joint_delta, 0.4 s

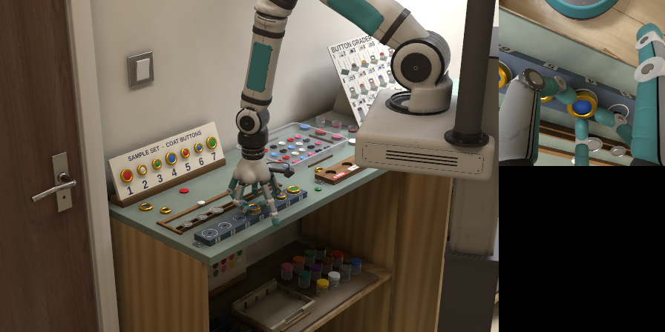R joints 4 49 120 1 11 -38, 465 -25 27, 0 0 -100, 84 55 0, 33, tips 0 -24 132, 97 -31 142, 14 20 132, -14 20 133, -94 -31 142. Torso joints 850. Base. Camera -89 1738 955, 28 -87 -40, -95 -30 -1

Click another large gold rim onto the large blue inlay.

R499507496500497500485t500506497i500500500m497495497r503496497l499500500 B500500500
